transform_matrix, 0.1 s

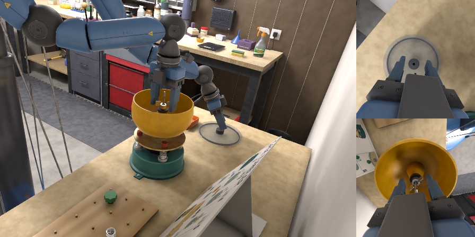R 518 175 223, 0 0 -100, -100 4 0, 58. L 614 502 56, 44 23 -87, 47 -88 0, 54. Camera 904 -464 572, -40 79 -47, 85 51 12
right matrix: -0.039 -0.999 0.001 0.518 -0.999 0.039 -0.002 0.175 0.002 -0.001 -1.000 0.223; gripper: 0.058
left matrix: 0.766 0.467 0.443 0.614 0.405 -0.884 0.233 0.502 0.500 0.001 -0.866 0.056; gripper: 0.054

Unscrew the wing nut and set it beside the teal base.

right matrix: -0.477 -0.879 -0.001 0.518 -0.879 0.477 -0.002 0.175 0.002 0.000 -1.000 0.223
left matrix: 0.766 0.467 0.442 0.614 0.405 -0.884 0.232 0.502 0.499 0.001 -0.867 0.056
